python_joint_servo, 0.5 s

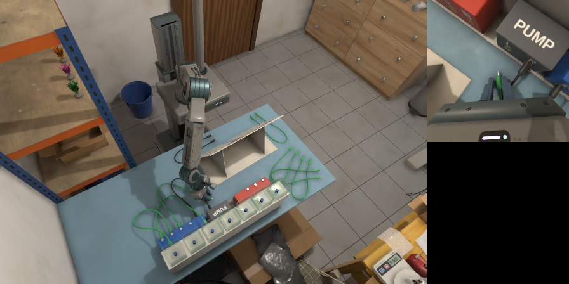R joints 17 52 -16 92 55 42 -111, 619 -202 28, 28 26 -92, 66 -75 0, 17. Torso joints 509. Base. Camera 1020 -444 1266, -45 29 -84, 52 85 2
arm.servo_j([0.294, 0.905, -0.273, 1.610, 0.952, 0.730, -1.932])
arm.gripper.move(0.017)
torso.move(0.509)
base.move(0.000, 0.000, 0.000)

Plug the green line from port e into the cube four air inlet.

arm.servo_j([0.297, 0.912, -0.266, 1.612, 0.957, 0.721, -1.939])
